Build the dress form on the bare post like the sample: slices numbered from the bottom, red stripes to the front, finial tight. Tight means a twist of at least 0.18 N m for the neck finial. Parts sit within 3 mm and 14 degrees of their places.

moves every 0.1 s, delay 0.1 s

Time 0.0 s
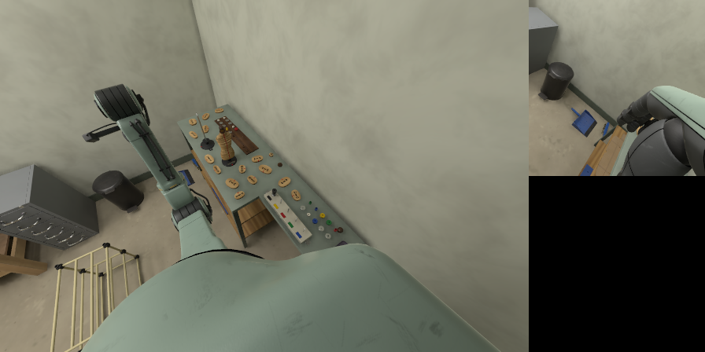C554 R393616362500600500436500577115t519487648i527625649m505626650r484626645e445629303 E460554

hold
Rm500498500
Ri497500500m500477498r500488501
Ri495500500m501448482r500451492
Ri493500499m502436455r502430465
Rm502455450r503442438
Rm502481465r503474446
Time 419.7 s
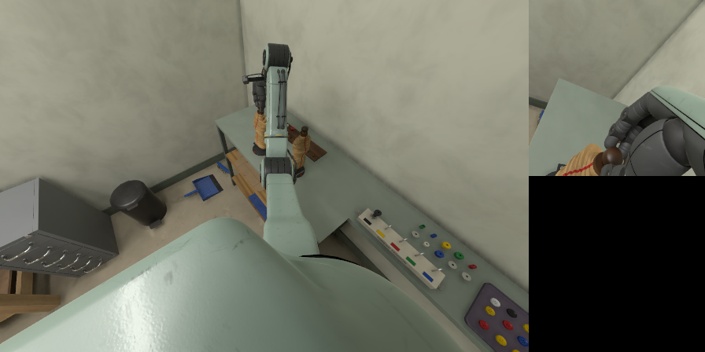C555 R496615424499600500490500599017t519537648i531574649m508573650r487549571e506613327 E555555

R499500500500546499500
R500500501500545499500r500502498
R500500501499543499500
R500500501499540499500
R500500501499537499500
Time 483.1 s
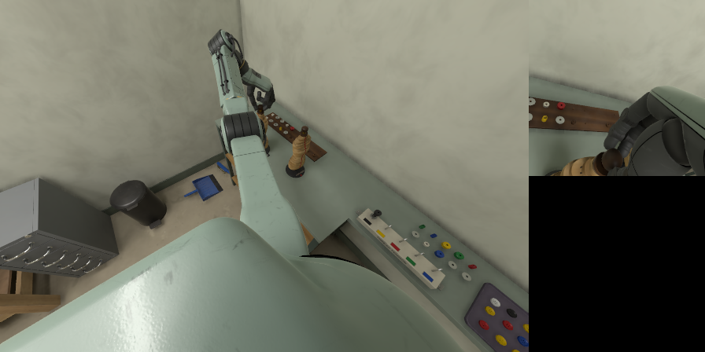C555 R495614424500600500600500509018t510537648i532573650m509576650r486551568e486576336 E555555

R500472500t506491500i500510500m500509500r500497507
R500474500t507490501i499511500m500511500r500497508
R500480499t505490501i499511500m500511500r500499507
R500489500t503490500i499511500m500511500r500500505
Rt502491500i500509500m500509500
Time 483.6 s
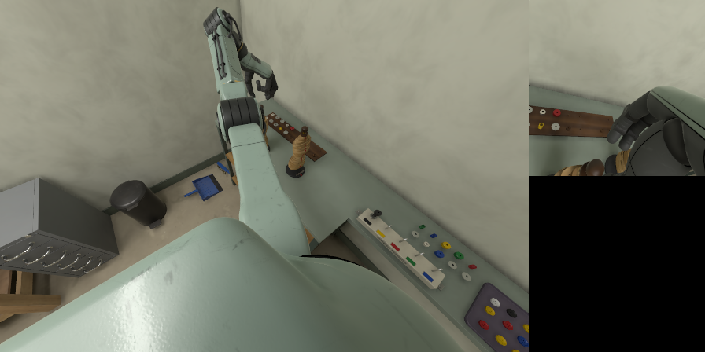C555 R495601424500600500600500509047t518523649i531588650m509590650r486548577e486567336 E555555

Rm500504500r500500502
hold
R500499499500499500500
R495495499500497500500
R487490500500494500500
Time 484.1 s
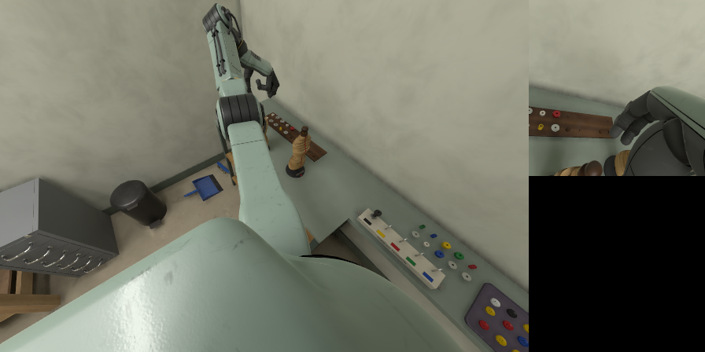C555 R495601424500600500599500511060t519516649i531595650m509596650r486549579e485568336 E555555

R477483500500489500500
R469478500500485500500
R468476500500484500500
R470477500500485500500
R478483500500488500500
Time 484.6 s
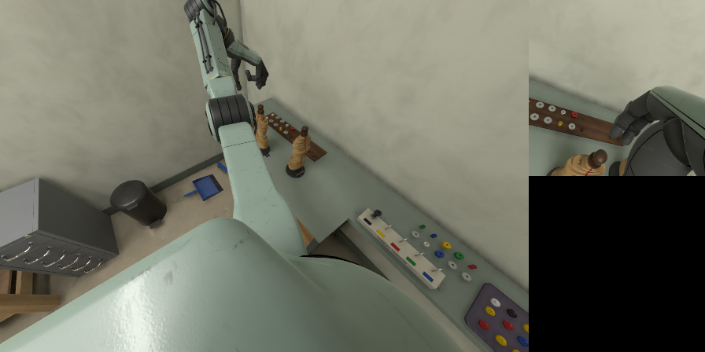C555 R481590424500600500594500534060t519516649i531595650m509596650r486549579e478566334 E555555

R486488500501492500500
R494495500
R498499500
hold
hold
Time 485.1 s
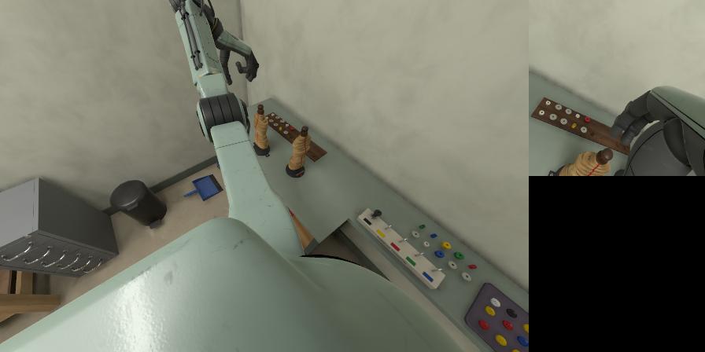C555 R475586424500600500590500543060t519516649i531595650m509596650r486549579e476565333 E555555

hold
R500500500
hold
hold
hold
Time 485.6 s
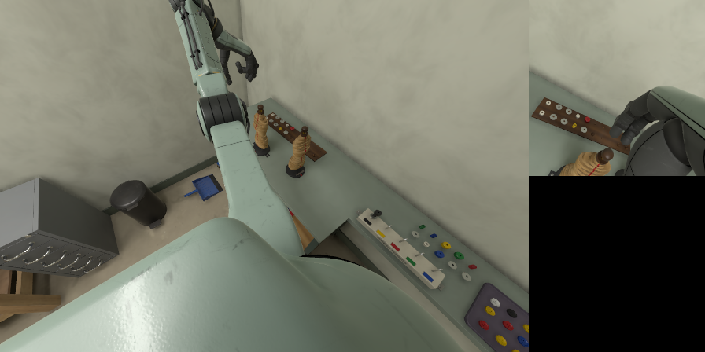C555 R475586424500600500590500543060t519516649i531595650m509596650r486549579e476565333 E555555

hold
hold
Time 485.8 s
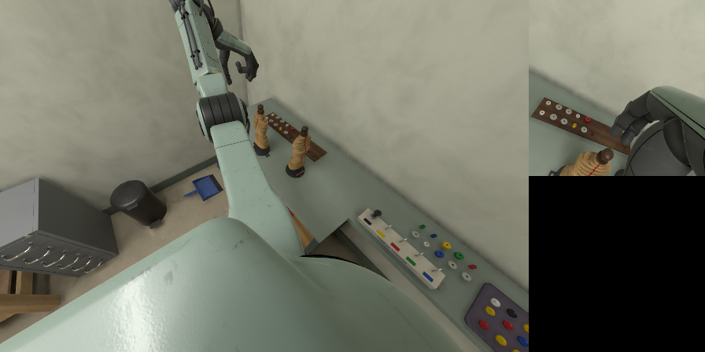C555 R475586424500600500590500543060t519516649i531595650m509596650r486549579e476565333 E555555

R501500500
done
